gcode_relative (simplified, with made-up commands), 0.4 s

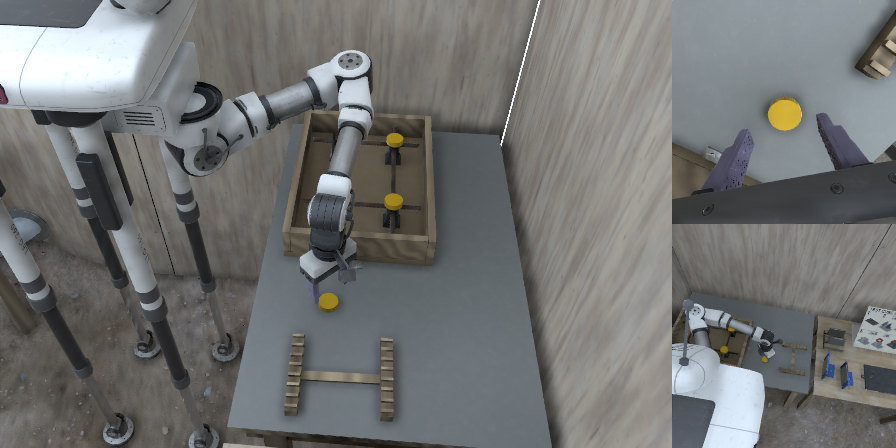R 525 -166 62, 0 0 -100, -71 -70 0, 68. Base. Camera 596 -930 1070, -5 68 -73, 100 8 1

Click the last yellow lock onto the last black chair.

G91 G1 X-0.3 Y-0.4 Z-5.8
